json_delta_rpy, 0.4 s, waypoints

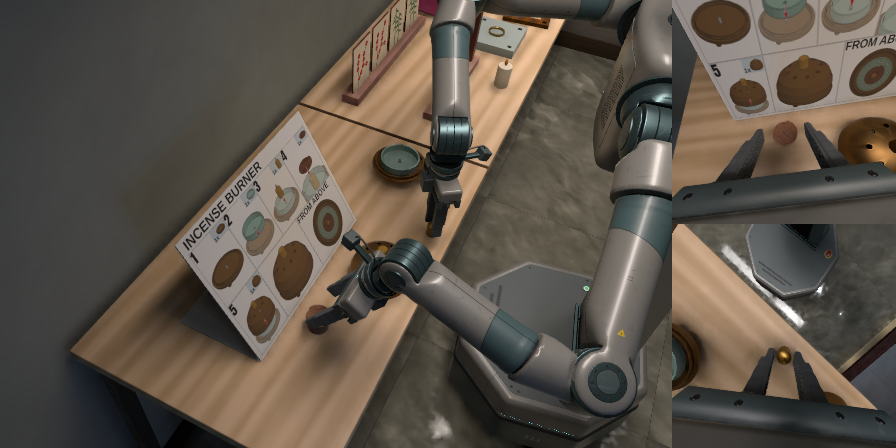R 420 220 832, -1 0 -100, -43 90 0, 35. L 575 541 877, 56 -10 -82, -18 -98 0, 75. Camera 370 1192 1867, 19 -65 -74, -95 -30 3

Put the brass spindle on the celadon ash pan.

{"right": {"position": {"x": 0.6, "y": -0.2, "z": -7.4}, "rotation": {"roll": 0.0, "pitch": -0.1, "yaw": 0.0}}, "left": {"position": {"x": -0.2, "y": -0.3, "z": -0.6}}}
